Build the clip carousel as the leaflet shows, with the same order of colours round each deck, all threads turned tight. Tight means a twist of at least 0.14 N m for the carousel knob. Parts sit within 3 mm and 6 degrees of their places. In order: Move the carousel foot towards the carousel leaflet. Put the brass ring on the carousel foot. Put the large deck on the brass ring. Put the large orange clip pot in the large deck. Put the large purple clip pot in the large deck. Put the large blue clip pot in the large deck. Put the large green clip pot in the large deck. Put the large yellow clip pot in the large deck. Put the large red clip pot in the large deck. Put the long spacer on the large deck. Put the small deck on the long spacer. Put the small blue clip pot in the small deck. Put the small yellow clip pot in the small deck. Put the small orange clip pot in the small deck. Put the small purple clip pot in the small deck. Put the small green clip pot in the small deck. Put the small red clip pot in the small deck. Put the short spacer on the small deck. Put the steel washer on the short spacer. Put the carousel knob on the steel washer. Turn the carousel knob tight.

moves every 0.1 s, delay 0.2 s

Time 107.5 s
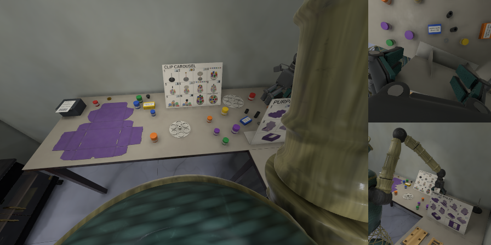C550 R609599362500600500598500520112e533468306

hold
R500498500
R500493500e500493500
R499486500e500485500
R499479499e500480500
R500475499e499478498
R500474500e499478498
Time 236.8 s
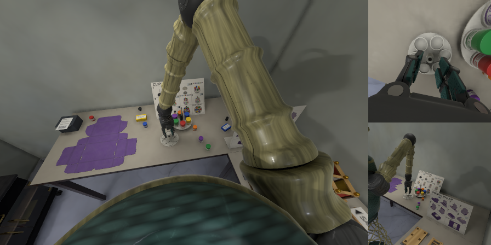C550 R471682374500600500592500538040e509514346

R501517500
R500511500
R499505500
hold
hold
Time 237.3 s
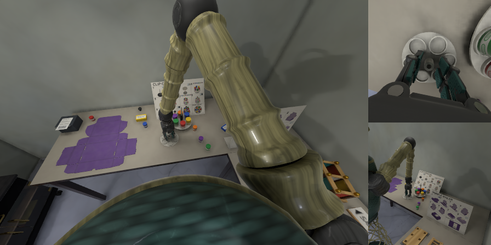C550 R471692374500600500592500538040e506521349

R500500500500500500460
R500500500
hold
hold
hold
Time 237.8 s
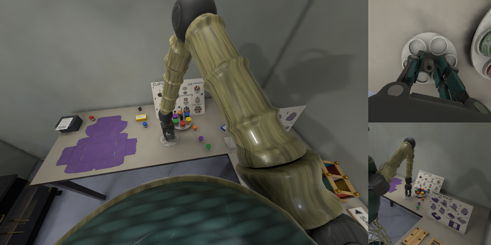C550 R471692374500600500592500538026e505522349

hold
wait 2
R500490499
R500478500
R501466501
R502457502
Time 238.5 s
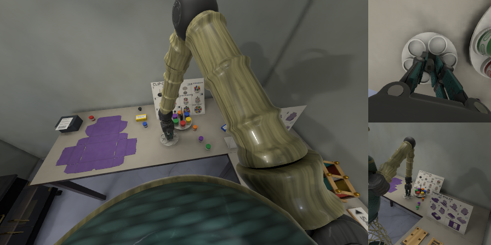C550 R471689374500600500592500538019e506521348

R503451505e528466488
R505448508e534467488
R508448513e536470489
R511450517499501500500e537474490
R514454523e537479492
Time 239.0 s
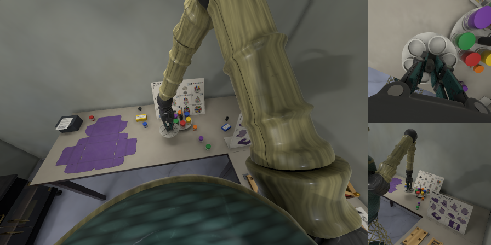C550 R474661378500600500592500538019e522500341

R517458527500501500500e536484494
R520463532500502500500e535490497
R522468536500502499500e532495500
R524474539500502499500e529500504
R524480540501502500500e525504506
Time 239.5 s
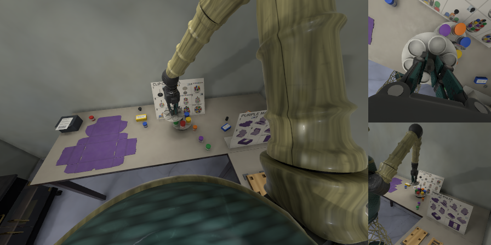C550 R483641392500600500593500536019e538492338

R521496534501502500500
R516512525
R508519513
R501516504
R499509499
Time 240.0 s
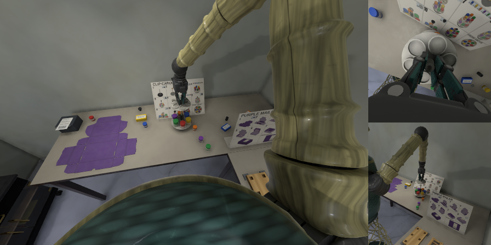C550 R494639409500600500594500533019e549498343

hold
hold
hold
hold
hold
